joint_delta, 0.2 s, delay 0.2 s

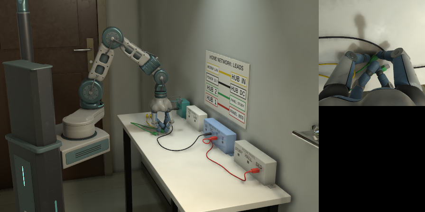R joints -29 71 16 121 0 42 135, 449 -143 25, 1 0 -100, -100 -5 -1, 16, tips 0 -20 157, 33 0 157, 0 16 158, 12 0 137. Torso joints 539. Base. Camera -942 -1349 666, 72 63 -28, 66 -75 0

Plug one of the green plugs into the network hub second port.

R457493498529567426499499t500500500i499500501m500500500r500500500 B500500500
